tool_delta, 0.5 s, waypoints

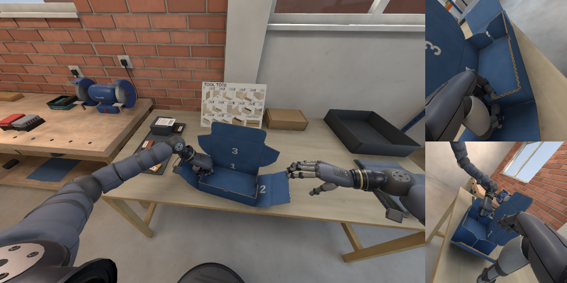R 316 457 268, -49 85 21, -79 -53 32, 96, tips 15 -12 123, 21 105 124, 4 106 125, -13 104 122, -28 102 104. L -38 585 389, 1 100 2, -100 1 1, 0, tips 16 -36 105, 19 -51 108, 6 -45 63, -11 -43 55, -22 -42 51. Base. Head 11 43. Camera 617, 0 68 73, 100 0 0

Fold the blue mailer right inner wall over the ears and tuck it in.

R495477511487501499472t500517502i500485501m500487500r500483500l500488505 L499503508499502499501t502494498i501506496m500500500r500500500l501500500 B500500500
